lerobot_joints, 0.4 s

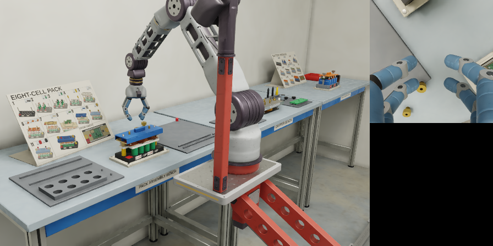R joints 5 34 98 2 45 -66, 849 -47 982, 5 2 -100, 50 87 4, 36, tips 18 -26 146, 18 26 147, -18 26 146, -18 -26 146. Torso joints 450. Base. Camera -374 989 1430, 64 -72 -29, -74 -67 1
{"j1.pos": 5.1, "j2.pos": 34.3, "j3.pos": 98.3, "j4.pos": 1.6, "j5.pos": 44.6, "j6.pos": -66.3, "grip.pos": 28, "thumb_x.pos": 18.4, "thumb_y.pos": -26.2, "thumb_z.pos": 146.5, "index_x.pos": 18.4, "index_y.pos": 25.7, "index_z.pos": 146.6, "middle_x.pos": -18.4, "middle_y.pos": 25.9, "middle_z.pos": 146.3, "ring_x.pos": -18.4, "ring_y.pos": -26.2, "ring_z.pos": 146.4, "t1.pos": 450.3, "forward.pos": 0.0, "left.pos": 0.0, "turn_left.pos": 0.0}

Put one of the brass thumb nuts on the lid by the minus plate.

{"j1.pos": 9.3, "j2.pos": 44.3, "j3.pos": 83.2, "j4.pos": 2.3, "j5.pos": 48.0, "j6.pos": -101.0, "grip.pos": 29, "thumb_x.pos": 18.4, "thumb_y.pos": -26.2, "thumb_z.pos": 146.4, "index_x.pos": 18.4, "index_y.pos": 26.4, "index_z.pos": 146.5, "middle_x.pos": -18.4, "middle_y.pos": 26.0, "middle_z.pos": 146.3, "ring_x.pos": -18.4, "ring_y.pos": -26.4, "ring_z.pos": 146.3, "t1.pos": 450.3, "forward.pos": 0.0, "left.pos": 0.0, "turn_left.pos": 0.0}
